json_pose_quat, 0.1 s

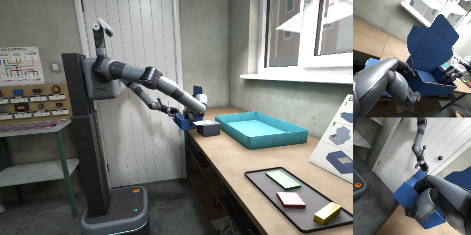R 567 -111 845, -2 22 -98, -24 95 21, 28, tips 17 24 123, 26 69 125, 6 69 124, -13 39 63. L 508 147 852, 4 -93 -37, -100 -5 1, 41, tips 17 -18 123, 26 -75 124, 6 -75 124, -13 -40 66. Base. Camera 276 -1329 1192, 16 96 -23, 98 -18 -6
{"right": {"position": [0.567, -0.111, 0.845], "rotation": [0.005, -0.119, 0.987, 0.109], "gripper": 0.028, "thumb": [0.017, 0.024, 0.123], "index": [0.026, 0.069, 0.125], "middle": [0.006, 0.069, 0.124], "ring": [-0.013, 0.039, 0.063]}, "left": {"position": [0.508, 0.147, 0.852], "rotation": [0.391, 0.601, -0.569, 0.403], "gripper": 0.041, "thumb": [0.017, -0.018, 0.123], "index": [0.026, -0.075, 0.124], "middle": [0.006, -0.075, 0.124], "ring": [-0.013, -0.040, 0.066]}, "base": [0.000, 0.000, 0.000]}

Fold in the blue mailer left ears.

{"right": {"position": [0.564, -0.109, 0.845], "rotation": [-0.010, -0.121, 0.987, 0.103], "thumb": [0.017, 0.025, 0.123], "middle": [0.006, 0.068, 0.124], "ring": [-0.013, 0.040, 0.074]}, "left": {"position": [0.510, 0.147, 0.851], "rotation": [0.392, 0.601, -0.568, 0.402], "gripper": 0.042, "thumb": [0.017, -0.017, 0.123]}}
